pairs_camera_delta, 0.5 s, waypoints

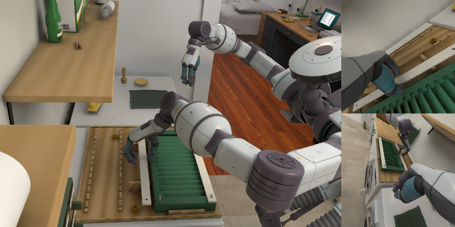R 88 -153 1613, -7 87 49, -46 41 -79, 0, tips 21 51 153, 34 64 155, 9 63 154. L -106 162 1260, -3 88 48, 99 -3 12, 35, tips 21 -30 153, 29 -86 155, 5 -86 155. Base. Camera 825, 7 -87 -48

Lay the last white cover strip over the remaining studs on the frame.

R: position x=+0 y=+0 z=+0 rotation rx=-0.2 ry=+0.1 rz=+0.3 grip=+1 thumb thumb_x=+0 thumb_y=+2 thumb_z=-1 index index_x=-1 index_y=-2 index_z=-1 middle middle_x=+1 middle_y=+0 middle_z=+0 | L: position x=-3 y=+3 z=+1 rotation rx=+0.1 ry=-0.1 rz=+0.2 thumb thumb_x=+0 thumb_y=+1 thumb_z=+0 index index_x=+0 index_y=+0 index_z=+0 | base forward=+0 left=+0 turn_left=+0.0
